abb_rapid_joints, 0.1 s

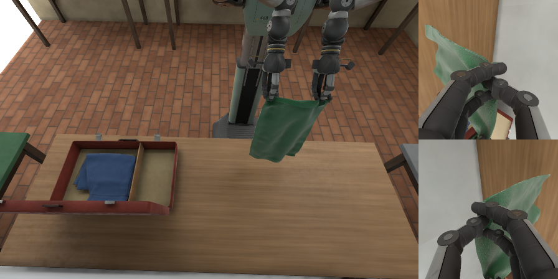R joints 130 18 -111 125 -74 -15 15, 552 -56 511, 68 0 -74, -74 0 -68, 0, tips 0 -7 144, 23 -13 139, 0 10 148, -23 -5 143. L joints 130 32 -113 131 -72 -18 7, 554 133 514, 68 -1 -73, 73 1 68, 0, tips 0 2 141, 23 15 138, 0 -15 148, -23 8 141. Torso joints 934. Base. Camera 1104 -268 1100, -51 -1 -86, -4 100 1
T_ROB_R: MoveAbsJ [129.5,17.5,-110.8,124.6,-73.6,-14.7,15.3], vmax, fine, tool0;
T_ROB_R: g_MoveTo 0.0;
T_ROB_R: Set_thumb [0.0,-6.6,144.5];
T_ROB_R: Set_index [23.0,-12.7,138.5];
T_ROB_R: Set_middle [0.0,10.3,147.5];
T_ROB_R: Set_ring [-23.0,-5.0,142.9];
T_ROB_L: MoveAbsJ [130.4,32.4,-113.2,131.2,-72.2,-17.9,6.7], vmax, fine, tool0;
T_ROB_L: g_MoveTo 0.0;
T_ROB_L: Set_thumb [0.0,2.4,141.3];
T_ROB_L: Set_index [23.0,14.7,138.1];
T_ROB_L: Set_middle [0.0,-15.3,148.5];
T_ROB_L: Set_ring [-23.0,8.4,140.9];
Set_torso [934.3];
Set_base [0.0,0.0,0.0];

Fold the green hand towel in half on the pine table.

T_ROB_R: MoveAbsJ [129.5,17.4,-110.8,124.4,-73.6,-14.7,15.3], vmax, fine, tool0;
T_ROB_R: Set_thumb [0.0,24.0,122.7];
T_ROB_R: Set_index [23.0,-13.5,138.0];
T_ROB_R: Set_middle [0.0,-14.0,136.1];
T_ROB_R: Set_ring [-23.0,-14.4,137.0];
T_ROB_L: MoveAbsJ [130.3,32.6,-113.2,131.1,-72.1,-18.0,6.5], vmax, fine, tool0;
T_ROB_L: Set_thumb [0.0,-19.6,125.7];
T_ROB_L: Set_index [23.0,14.7,137.4];
T_ROB_L: Set_middle [0.0,11.2,137.0];
T_ROB_L: Set_ring [-23.0,13.2,138.0];
Set_base [-41.2,-45.0,0.0];
